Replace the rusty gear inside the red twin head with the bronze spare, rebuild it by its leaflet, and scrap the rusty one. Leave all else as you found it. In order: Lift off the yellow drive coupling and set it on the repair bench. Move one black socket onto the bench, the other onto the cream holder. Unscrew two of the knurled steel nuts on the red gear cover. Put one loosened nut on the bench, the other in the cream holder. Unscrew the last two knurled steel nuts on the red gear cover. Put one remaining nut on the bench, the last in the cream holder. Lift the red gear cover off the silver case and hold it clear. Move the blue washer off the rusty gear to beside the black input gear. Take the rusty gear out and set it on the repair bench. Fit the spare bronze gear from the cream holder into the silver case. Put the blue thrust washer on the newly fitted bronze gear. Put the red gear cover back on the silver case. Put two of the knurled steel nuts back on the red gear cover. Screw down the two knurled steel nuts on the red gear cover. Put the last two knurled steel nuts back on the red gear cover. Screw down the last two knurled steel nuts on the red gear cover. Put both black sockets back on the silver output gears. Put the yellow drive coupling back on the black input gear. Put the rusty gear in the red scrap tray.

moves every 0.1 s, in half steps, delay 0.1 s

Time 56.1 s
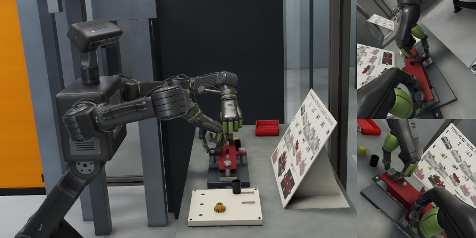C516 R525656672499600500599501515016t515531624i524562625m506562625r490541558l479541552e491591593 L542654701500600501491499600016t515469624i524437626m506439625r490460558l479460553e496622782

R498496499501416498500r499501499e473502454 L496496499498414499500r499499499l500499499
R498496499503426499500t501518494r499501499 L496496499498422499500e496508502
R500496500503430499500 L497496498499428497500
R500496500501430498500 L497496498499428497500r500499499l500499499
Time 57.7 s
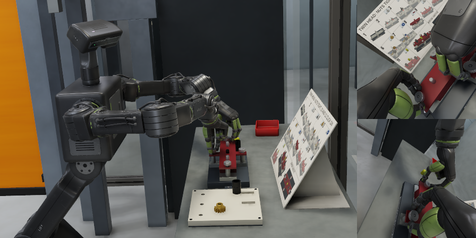C516 R525656672500600500545500589025t515526624i525566625m507567625r490542556l478541551e485597581 L541654701500600501413499549024t515473624i524432626m506435625r490458556l478458551e494621784

R497498501500568500500l501499504 L500498500499568502500
R497498501500576500500i500501500r500500503l501498504 L500498500500574500500l500501503
R496500499501586503500r500500502l500500504 L498498499500586500500r500500502l501502503
R497498501502592501500t499500500r500500502e529482565 L498498499500592500500r500500502
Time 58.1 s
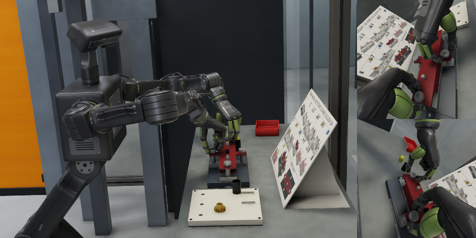C516 R525656672500600500584500554026t516526624i524567625m507567625r490540562l479539556e487590585 L542654702500600500450500587026t515474624i524432626m506432625r490460562l478460555e493621786

R497498501500598500500r500500502l500500502 L498500499500598500500r500500502l501501502
R497498501499600502500r500500502l501500501e532484593 L498498499500600500500r500500502l500500501
R497498501499600502500r500500502 L498498499500600500500r500500502l500500501
R497498498497592501500t500505500i500495500m500495500 L499496497500592500500t500496501i500506500m500505500r500500502l500499502
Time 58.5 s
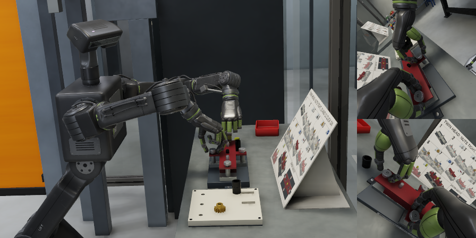C516 R525656672500600501599501485027t515526624i524568625m507567625r490540565l478539559e493587601 L542654701500600500520500598026t515474624i524432626m506432625r490460564l479462558e499623776

R494500498499576502500 L498496496500576500500
R494498498499554502500t500505500i500495500m500495500 L497496498500554500500t500496500i500507499m500505500
R496498499499528502500t501500500i500499500m500499500 L497498501503526499500t500495500i499501499m500501500
R496500499499498502500t501507498i499496499m499496498r500500499 L497498501503496499500t500492498i499506499m500503499r500500499l500500499
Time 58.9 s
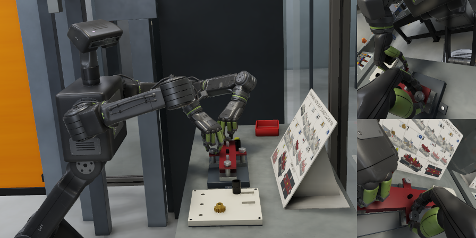C516 R525655672500600500575500434020t514529625i524564626m507564626r490540566l479539559e497588615 L542654701500600499570501571019t515471625i525436626m506436626r490460566l479461560e506622763

R496498499500466500500t502515495i499493497m499492496r500500497l500500498e494490477 L497498501501466498500t501485495i498509497m500506497r500500497l500500497e490500529
R497498498500440500500t502520493i498490496m499490495 L497498501501440498500t502480493i498513496m500510496l501500497
R498498499500418500500t502518494m500491496r500500497l501500497 L497498501501418498500r500500497
R498496499501406498500i498490497m500491497r500500497e476502413 L498498499500404500500t503482494r500500497l501499497
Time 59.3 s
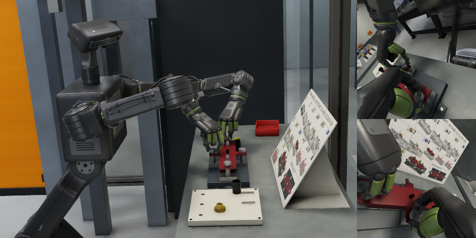C516 R525656672499600500587501451016t516532624i524563625m506563625r490540563l479539558e496587611 L542654701500600500553500585016t514468624i524437626m506437625r490460564l479461557e504622768

R498496499501402498500t501517494l501501498 L498498499498400499500m499510496
R498496499501402498500r500500497l500500498e466512413 L497498501499400497500m499509496r500500497l500500498e459488562
R498496499501402498500t500518494l500500498 L496498499499404497500r500500497l500500498
R500496500501408498500r500501497l500500498e470504444 L497496498498410499500
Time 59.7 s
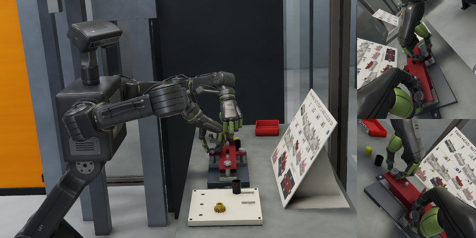C516 R525656672499600500598501521016t516532624i523563625m506563625r490540561l479540555e490589592 L542654701500600501483499599016t514468624i524437626m506438625r490460560l479460555e495622783

R500496500502420501500 L498496499498420499500t503481493r500499497l500499498e492500509
R500496500501430498500r500501498l500501498 L498496499498428499500e502516494
R500496500501432498500 L498496499500432500500
R500496500501432498500e503546488 L498496499500432500500r500499499l500499499
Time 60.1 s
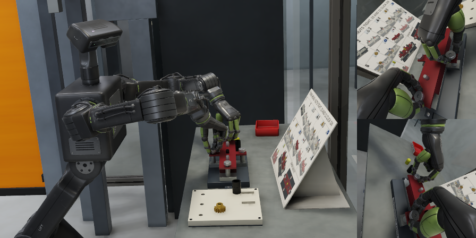C516 R525656672500600500567501574016t515531624i523563625m506562625r490541558l479540553e485590583 L542654702500600500429500570016t514469624i524438625m506438625r490459557l479459552e492622786

R502496501501432498500r500501499l500501499e513580494 L498496499500430500500
R500496500500434500500e518592505 L498496499500434500500
R500498500500436500500 L498496499500438500500t504481494r499498499e528492461
R499498502500452500500t499509498i500495499m500496499 L498496499501452498500t502490497i499505498m500504498r500499500
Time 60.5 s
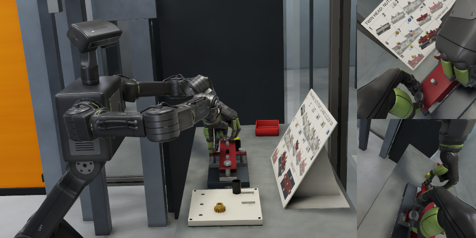C516 R525656672500600500522500597016t516531624i523563625m506562625r490542556l478541551e487604582 L541654701500600500404500527016t514469624i524438625m506438625r490458556l478458551e496622781

R499496502500476500500t499500500i500499500m499500500r500499500 L498494499501476498500t500499500i500499500m500500501r500501500
R499496502500504500500t499498500i500502500m500502500 L498496499500506500500t500502500i500498500m500498500e498492506
R497498501500534500500t499497500i499504500m500504500 L500496500500536500500t500504500i500496500m500496500
R496498499498556499500 L497498501502558501500i500496500m500496499
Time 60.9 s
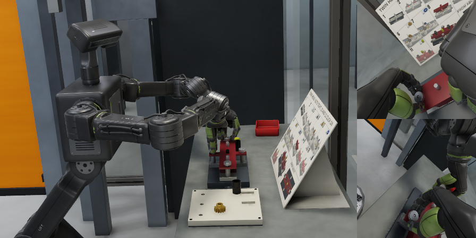C516 R525656672500600501503499600020t516528625i524564625m506562625r491541556l478541551e488608584 L541654701501600500400501508019t514471625i524437625m506437625r490459556l478458551e499621777

R496498499499568502500 L497498501502568501500
R496498499500572500500t500499500m500502500r500499502l500499502 L497500501499572502500i500498500m500499500r500501502l500501501
R496500499500576500500r500500505l501498503 L497500501499574502500t501501500r500501504l501503503
R497498501500578500500l501498505 L499500502499576502500m500499501r500501507l500502505
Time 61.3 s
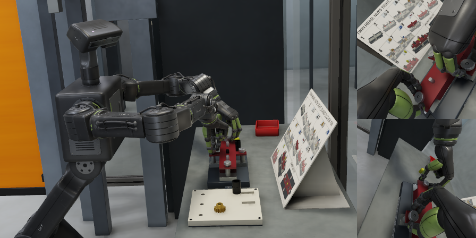C516 R525656672500600500549500587025t515527624i523567625m506566625r491540557l478541552e486601580 L541654701500600501416500554026t514474624i524433625m506433625r490459557l478459551e494621785

R497498501500582500500i501501500r500500503l500499503 L500500500499582502500i499500500l500501503
R497498501502588501500m500501500r500500502l500500502 L500498500500588500500l500500502
R498498499502592501500r500500502l500500502 L498498499500592500500r500500502l501500502
R497498501499598502500l501499502 L498500499500596500500r500500502
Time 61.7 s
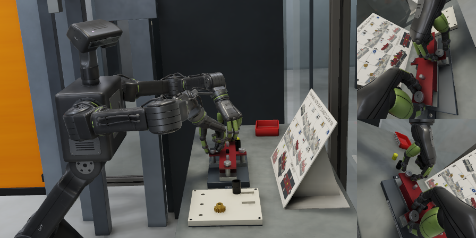C516 R525656672500600500591500542026t515526624i524568625m506567625r491540562l478539556e489597586 L542654701500600501462499593027t515474624i524432625m506432626r490460563l478461556e493622785

R497498501499600502500r499500502l500500502 L499498497499598502500l500500502
R497500501499600502500r499500502l500500502e534496591 L498498499499600502500r500500502l500500502
R496500499497594501500t500505500i500495500m500495500r500500503 L497496498500596500500t500495500i500505500m501505500l500500502
R496498499497578501500r500500502e515482579 L497496498501580498500
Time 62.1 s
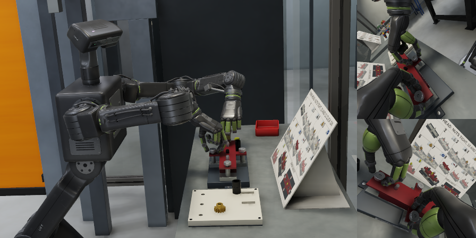C516 R525656672500600501595501470027t515526624i524568625m506568625r490540564l478539558e496596603 L542654701499600500535501594027t515474624i523432625m506432626r490460566l479461558e501623773

R493500500499558502500t500505500i500495500m500495500e504464560 L497496498501558498500i500505500m500506500
R494498498499534502500t500501500i500499500m500499500e499466535 L497498498500532500500t500496500i500501500m500501500
R496498499499504502500t501508498i499496499m500496498r500500499l500500499 L498498499500502500500t500496499i500503499m500503499r500500499
R497498498499472502500t501514496i498493498m500493497r500500497l501500497e493488481 L498498499503472499500t501488496i499506498m500506497r500500497l500500498
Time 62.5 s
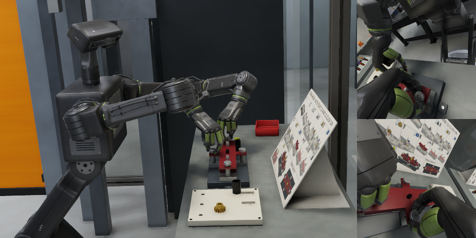C516 R525655672500600500573500432020t515530625i524564626m506565626r490540566l478539559e498590616 L542654701500600499572501569019t515471625i524436626m506437626r490460566l479461559e507622762

R497498498500444500500m500493497 L497498501503444499500t501482494i499510497m499509496l501500497e481502547
R497498498501422498500t501513496i499492497m500492497r500500497l501501497e486504431 L497498501501422498500t502482494i498510497m499510496r500500497
R499496497500408500500r500500497l501501497 L498498499499408497500t502482494i498511497r500500497l501499497
R499496497500402500500t501514496 L498498499499402497500i498510497m500510496r500500497
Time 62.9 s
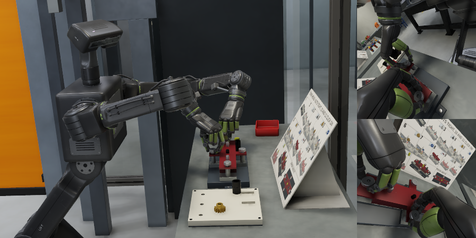C516 R525656672500600500593500464017t516532624i524563625m506564625r490540563l479539556e496589607 L542654701500600501541500591016t514468624i524437625m506437625r491460563l479461557e502622771

R498496499501402498500t501515495i499492498r500500497l500500498 L497498501498400499500r500500497l500500498
R498496499501404498500t501518494i498491498m500492497l500500498e465514422 L498498499498402499500r500500497l500500498
R500496500501408498500t501519493i498490497m500491496r500501497l500500498 L498498499498406499500
R500496500503416499500l500501498 L497496498498416499500r500499498l500499498e490500512
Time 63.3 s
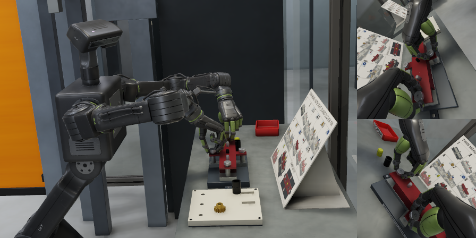C516 R525656672499600499593501536016t516532624i524563625m506563625r490540559l479540553e489592588 L542654701500600501469500595016t515469624i524437625m506438625r491460560l479460554e494622785

R500496500503424499500r500501498 L498496499500424500500
R500496500501426498500r500501498l500501499 L498496499500426500500
R500496500501428498500 L498496499500428500500t503481494r499499499l500499499
R502496501501430498500e512564503 L498496499500430500500
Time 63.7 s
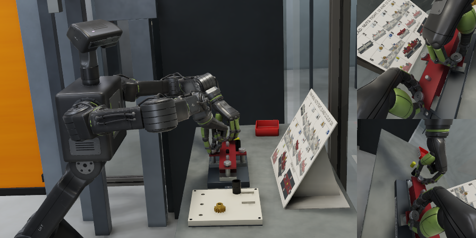C516 R525656672499600500557500582016t516531624i524562625m506562625r490541557l478541551e485596581 L541654701500600500420500560016t514469624i524438625m506438625r491460558l479459552e493621786

R500496500500432500500r499502499l500501500 L498496499501432498500
R499496502500436500500 L498496499501436498500r500499499
R499496502501454498500 L498496499500454500500e522494469
R499496502501478498500t498520493m500493497 L498496499500480500500
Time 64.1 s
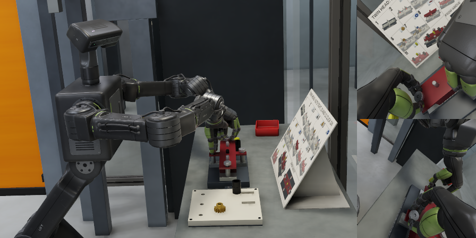C516 R525656672499600500510500600016t517531624i524562625m506562625r490543556l478542551e488607583 L541654701500600500401500514016t515469624i524438625m506438625r490459557l478458552e498622779

Lr500499499
hold
R497498501500500500500
hold
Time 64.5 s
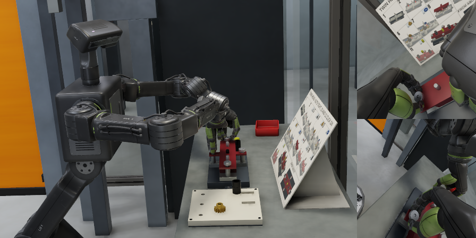C516 R525656672500600501500499600016t517531624i524562625m507562625r490543556l478542551e488609584 L541654701500600500400500505016t514469624i524438625m506438625r490458556l478458551e499621777

hold
hold
hold
Rt499511497i499495499m500496499 L497496501500498500500t502489497i499505499m500505498
R499496502497502501500t500501500i500499500m500499500 L497496501500502500500t500499500i500501500m500501500
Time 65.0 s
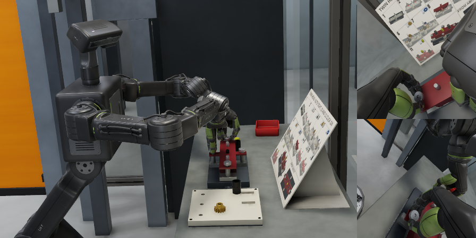C516 R525656672500600501500499600016t517531624i524562625m507562625r490543556l478542551e488609584 L541654701500600500400500505016t514469624i524438625m506438625r490457556l478458551e499621777

R499496502497524501500t500498500i500502500m500502500 L498496499500524500500t500502500i500498500m500498500
R497498501498548499500t500496500i500504500m500504500 L500498500500548500500t500504500i500496500m500496500
R496498499498562499500 L497498501500562500500
R496498499499570502500 L497498501500570500500t500502500i500497500m500497500
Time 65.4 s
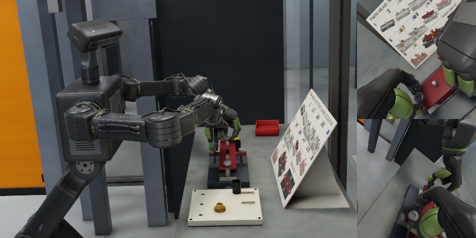C516 R525656672500600500525500597023t517527624i524566625m507565625r490543556l478542551e487606582 L542654701500600500404500529023t514473624i524435626m506435626r490457556l478458551e497621780

R496498499500572500500t499499500m500501500r500499502l500499501 L497500501500574500500r500501502l500501502
R496498499500576500500i500501500m500501500r500498506l501498505 L499500502499576502500r500501504
R497498501500580500500r500499504l500499503 L499500502499578502500m500499500l500502505
R497498501500584500500t499500500r501497504l501499505 L500500500500584500500r500501506l500501503
